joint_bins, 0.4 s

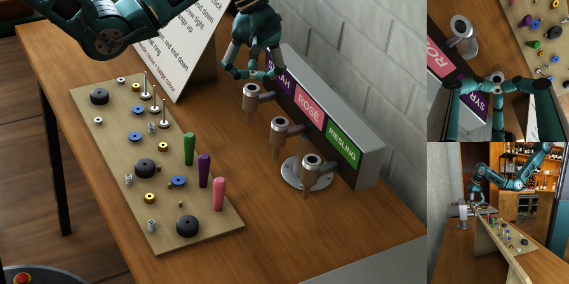R joints -45 32 84 -35 -94 -127, 474 307 196, 0 0 -100, -96 30 0, 13, tips 0 -15 136, 13 7 136, -12 7 135. Torso joints 777. Base. Camera 709 -799 1010, -20 72 -66, 95 30 4

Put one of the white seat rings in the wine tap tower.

128 127 124 128 132 131 0 128 128 128 128 128 128 128 128 128 128 128 128 128
